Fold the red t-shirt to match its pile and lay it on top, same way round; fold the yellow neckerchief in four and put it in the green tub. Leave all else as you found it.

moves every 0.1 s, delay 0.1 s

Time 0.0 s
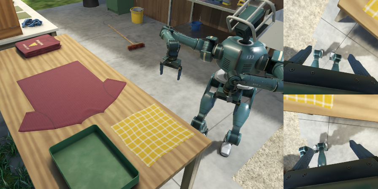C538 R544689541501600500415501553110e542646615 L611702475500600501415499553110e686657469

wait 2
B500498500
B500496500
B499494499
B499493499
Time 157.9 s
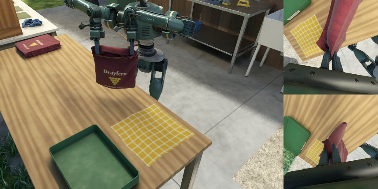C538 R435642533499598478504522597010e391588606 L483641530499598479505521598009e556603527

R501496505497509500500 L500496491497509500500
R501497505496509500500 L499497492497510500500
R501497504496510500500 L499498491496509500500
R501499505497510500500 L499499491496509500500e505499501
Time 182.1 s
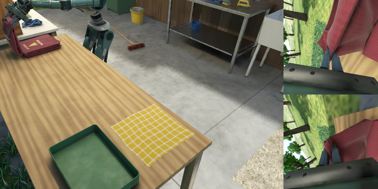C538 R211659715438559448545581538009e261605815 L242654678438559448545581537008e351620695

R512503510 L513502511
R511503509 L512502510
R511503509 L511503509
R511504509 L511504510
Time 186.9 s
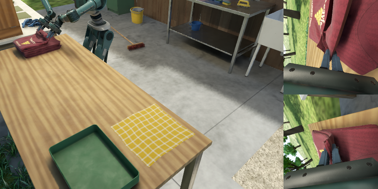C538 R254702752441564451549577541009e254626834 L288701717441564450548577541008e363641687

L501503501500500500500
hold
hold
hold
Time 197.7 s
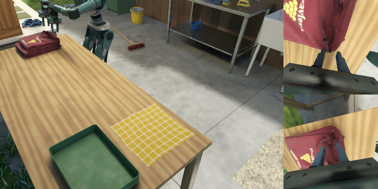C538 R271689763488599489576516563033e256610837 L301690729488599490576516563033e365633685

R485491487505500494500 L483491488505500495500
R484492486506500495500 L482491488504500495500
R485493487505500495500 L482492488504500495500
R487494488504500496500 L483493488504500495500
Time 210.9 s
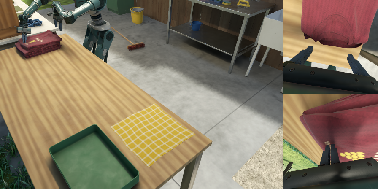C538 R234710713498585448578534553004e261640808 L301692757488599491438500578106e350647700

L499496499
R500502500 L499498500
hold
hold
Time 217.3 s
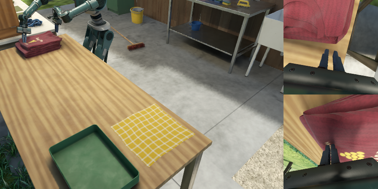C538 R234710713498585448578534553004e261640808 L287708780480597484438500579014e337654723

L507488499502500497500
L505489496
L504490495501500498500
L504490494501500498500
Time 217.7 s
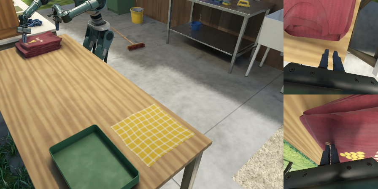C538 R234710713498585448578534553004e261640808 L290704779483598486438500579014e338652721

L505489494502500498500
L505488493
L506489492501499498500
L506489492501500498500
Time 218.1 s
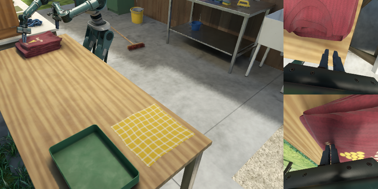C538 R234710713498585448578534553004e261640808 L292699776485598488438500578014e339651717

L506489491501500498500
L506489490502500498500
L506489490
L506489489501500498500e505492488
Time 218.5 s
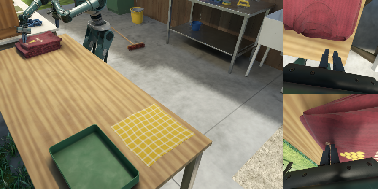C538 R234710713498585448578534553004e261640808 L295694772487599490438500578014e341650713

L506488488501500498500e504485487
L506489487501500498500e505482485
L506489486501500498500e507485484
L506488485
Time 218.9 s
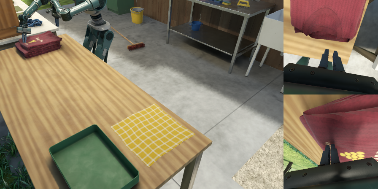C538 R234710713498585448578534553004e261640808 L297689766490599492438500579014e343643707

L505489486502500499500
L505491487
L504493490501500499500
L502495493
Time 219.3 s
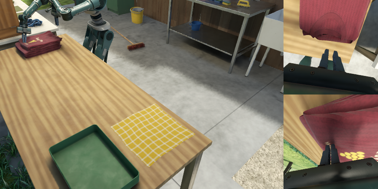C538 R234710713498585448578534553004e261640808 L299685761491599494438499579014e346642702

L501497496500500499500
hold
hold
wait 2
R499503499
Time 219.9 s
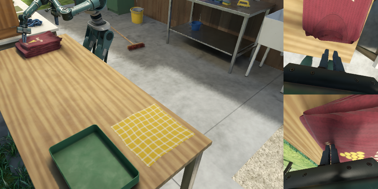C538 R234710713498585448578534553004e261640808 L300684760492599494438500579014e347641702

R498502498
R497502498
R497502498
R496501498
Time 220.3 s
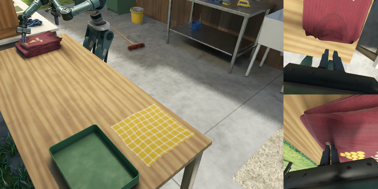C538 R233710712499586448578533553004e262641807 L300684760492599494438500579014e347641702

R496501498
R496501498
hold
R498502499
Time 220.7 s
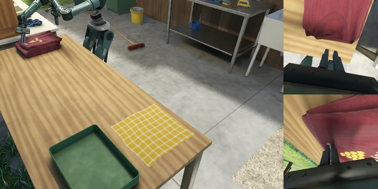C538 R232710712499586448578533553004e262641806 L300684760492599494438500579014e347641702

hold
hold
R499501500
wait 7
R499496502 L502500497500501499500
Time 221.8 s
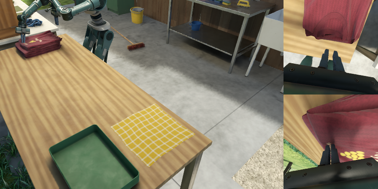C538 R232710711499586448578533553004e263641806 L300684760492599494438500579014e347641702

R499490503502501500504 L504498495500503499505
R499482505503501501500 L507497492500506499500e507490490
R501476507504501501506 L510496489501509498505e510483486
R501473509504500501500 L512495485501511498500e513486485
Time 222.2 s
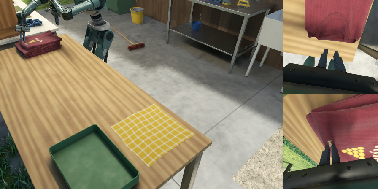C538 R232703714497587452578532554011e261636808 L302683757493600495445501583023e349638698

R502474509505500501504 L513495484501512498503
R502477510506500500500 L513496483500513498500
R503480510506500500503 L513496483500514498503
R503481511505500500500 L512496482500515499500
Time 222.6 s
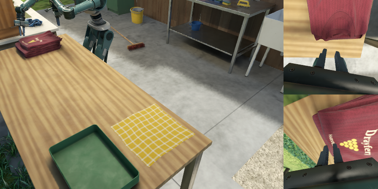C538 R233693718497591458578528556018e259628810 L308681749495600496462501592029e356636692

R504482510505500500504 L512497482500515499500
R504482511505500499500 L512497482500515499500
R504483510505500499504 L511496482500515499505
R504483511505500500500 L510496481500515499500
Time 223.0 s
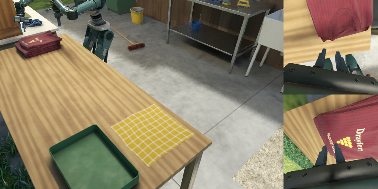C538 R235686722498594465578524558026e259622813 L312680742495600498483501599034e364635686

R505483510506500500504 L510497481500515499503
R505484511506499500500 L510497480500515498500
R505485510505499499503 L510497480500515498503
R505486511505500499500 L509497480500515499500
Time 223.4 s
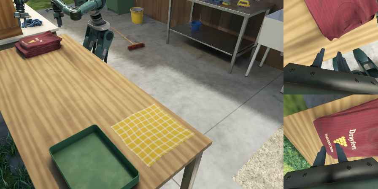C538 R237679726498596472577519560033e259617814 L316678733497600499505501600040e372634681

R506486511505500500504 L509497480500515499500
R506487511505500500500 L509497480500515499500
R506487511505500500504 L508497479499515499505
R506489511506500499500 L507498479499515499500
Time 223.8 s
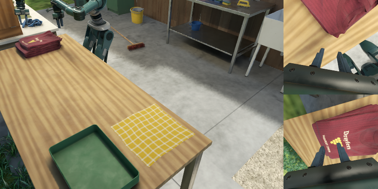C538 R239673731498598479578514561041e259613815 L320677725497600499527501596045e380633678

R506490511506500500504 L507498479500515499503
R507491511505500500500 L507498478500515499500
R508491511505499500503 L507498478500515499503
R508492511505499499500 L507499478500515499500
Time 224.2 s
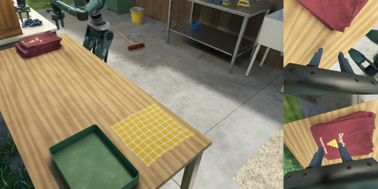C538 R242669736499599487577509563048e259610817 L322676715498600500548501588051e387633676

R508494511506500499504 L506499478500515499500
R508495511506500500500 L505499477500515499500
R509496511505500500503 L505499478500515499504
R508497511504500500500 L504499479500514499500
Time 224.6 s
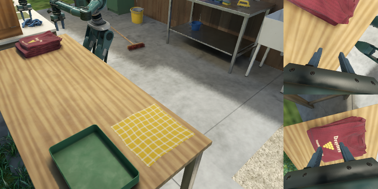C538 R246667740499600495577504564055e259607817 L325676706499600500566500575055e393632675

R507498509504500500500 L504500482500512499500
R505499507504500500500 L503500486500509499500
R504500505 L502500490500506500500
L500500495500503500500
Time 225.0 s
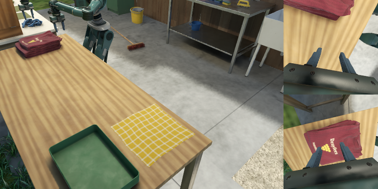C538 R248666743499600500577501564055e260606818 L326676700500600500576500565055e396632674

hold
R500500500
hold
hold
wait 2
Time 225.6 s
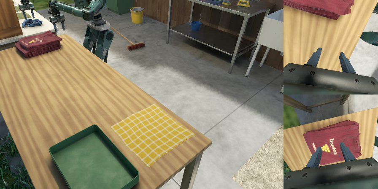C538 R249666744499600500577501564055e259606819 L326676699500600500576499565055e396632674

L500499501
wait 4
B500501500
B500502500
B500503500
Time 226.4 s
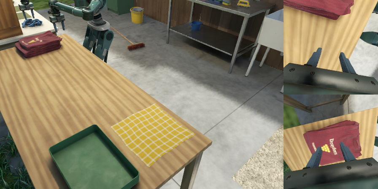C538 R249666744500600500577501564055e260606818 L326675699500600500576500565055e396632674

B500504500
B500506500
B500507500
B500508500
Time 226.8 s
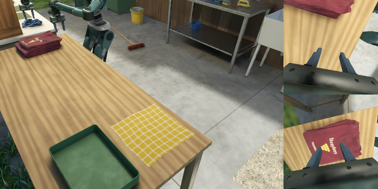C538 R250666742500600499577501564055e261606817 L327675698500600500576500565055e398632672

B500508500
B500509500
B500511500
B500512500
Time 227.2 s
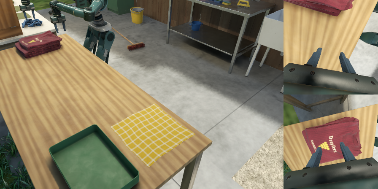C538 R252666739500600500577501564055e264606814 L329675695500600500576499565055e400632669

B500513500
B500514500
B500515499
B500516499
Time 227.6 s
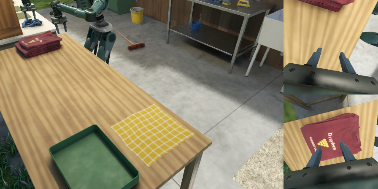C538 R256666735500600499577501564055e267606809 L333675691500600500576499565055e404632665

B500517500
B500519500
B500520500
B500520500
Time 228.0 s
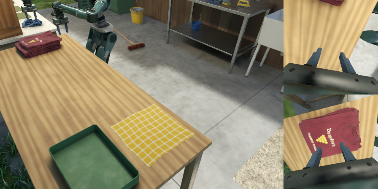C538 R261666729499600500577501564055e272606803 L338675685500600500576499565055e409632659

B500521500
B500522500
B500523500
B500524500
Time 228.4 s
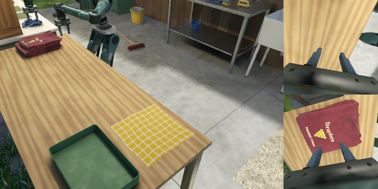C538 R266666722499600500577501564055e278606796 L344675678500600500576499565055e414632652

B500525499
B500526499
B500526500
B500527500
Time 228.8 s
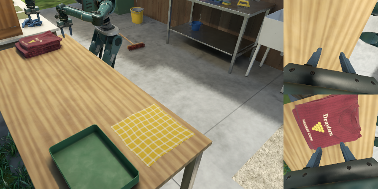C538 R273666714499600500577501564055e285606788 L350675670500600500576499564055e421632644

B500528500
B500530500
B500530500
B500531500
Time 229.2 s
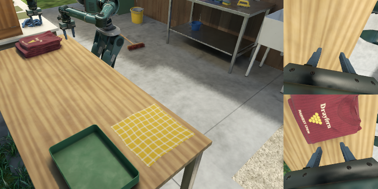C538 R281666705499600500577501564055e293606779 L358675661500600500576499564055e429632634

L500500500 B500532499
B500532499
B500532500
B500534500
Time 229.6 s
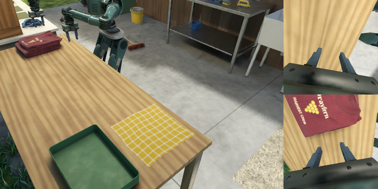C538 R289666695499600500577501563055e302606768 L366676650500600500577500564055e438632624

B500535500
B500535500
B500536500
B500537499
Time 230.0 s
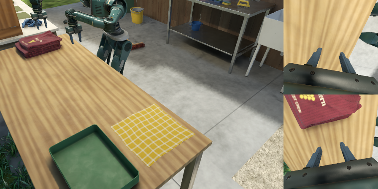C538 R299666684500600500577501563055e311606757 L376676639500600500577499564055e447632612

B500536499
B500537500
B500538500
B500539500
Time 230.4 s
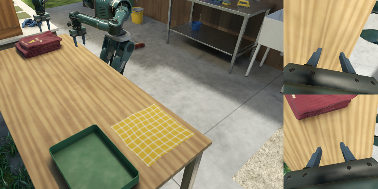C538 R309666672500600499577501563055e321606745 L386675627500600500577499564055e457632600

B500539499
B500540499
B500540500
B500540500
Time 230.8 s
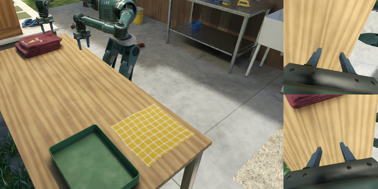C538 R319666659500600500577501563055e332606732 L396675614500600500577499564055e467632587

B500540500
B500541499
B500541499
B500541500
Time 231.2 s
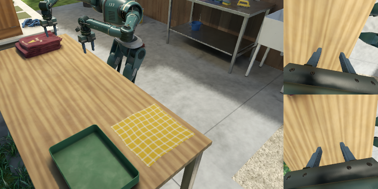C538 R330666646499600500578501563055e343606719 L407675601500600500577499564055e478632574

B500542500
B500543500
B500542499
B500542500
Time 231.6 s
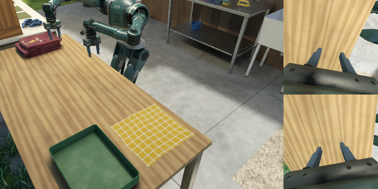C538 R342666632499600500578501563055e354606705 L418676587500600500577499564055e490632560

B500542500
B500542500
B500543499
B500543499
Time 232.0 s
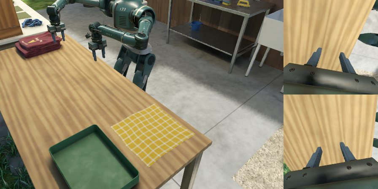C538 R353666618499600500578501563055e366606691 L429676573500600500577499564055e501632546

B500543499
B500543500
B500543500
B500543500
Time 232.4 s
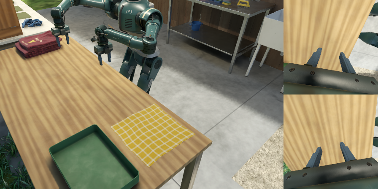C538 R364666604499600500578501563055e377606678 L441676559500600500577499564055e512632532

B500544499
B500543499
B500543500
B500542500
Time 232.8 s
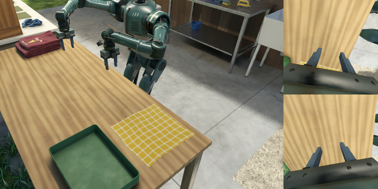C538 R376666590499600500578501563055e389606664 L452676545500600500577499564055e524632518

B500542500
B500542499
B500542499
B500542500
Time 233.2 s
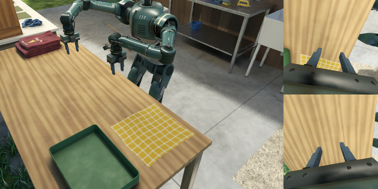C538 R387666577499600500578501563055e400606650 L463675532500600500577499564055e535632504

B500541500
B500541500
B500540499
B500541500
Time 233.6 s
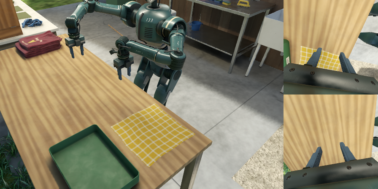C538 R398666563499600500578501563055e411606637 L474676518500600500577499564055e545632490

B500541500
B500540500
B500539499
B500538499
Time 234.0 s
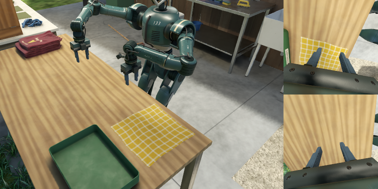C538 R409666550499600500578501563055e422606624 L485676505500600500577499563055e556632477

B500537500
B500538500
B500537500
B500537499
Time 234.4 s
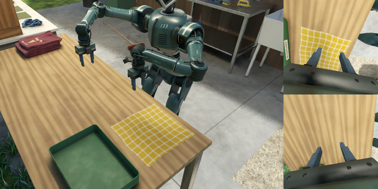C538 R418666538499600500578501562055e432606611 L495675492500600500577499563055e566632465

B500535499
B500535500
B500534500
B500534500
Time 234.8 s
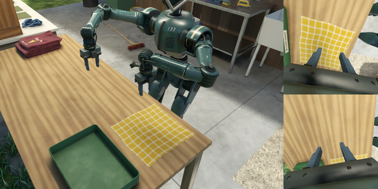C538 R428666526499600500578501562055e441606600 L504675481500600500577499563055e575632453

B500533500
B500533500
B500531499
B500531499
